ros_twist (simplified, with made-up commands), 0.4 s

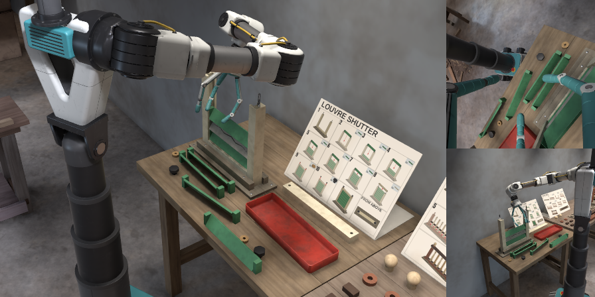R 467 -115 272, -45 22 -86, 79 -34 -50, 93, tips 0 -52 199, 46 27 199, -46 27 199. Base. Camera -870 -965 1206, 71 42 -56, 52 -86 0

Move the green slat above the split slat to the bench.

twist: {linear: {x: 0.182, y: -0.060, z: -0.105}, angular: {x: -0.03, y: 0.01, z: 0.00}}
gripper: {position: 0.092}
thumb: {thumb_x: 0.000, thumb_y: 0.000, thumb_z: 0.000}
index: {index_x: 0.000, index_y: 0.000, index_z: 0.000}
middle: {middle_x: 0.000, middle_y: 0.000, middle_z: 0.000}
cmd_vel: {linear: {x: 0.000, y: 0.000}, angular: {z: 0.000}}
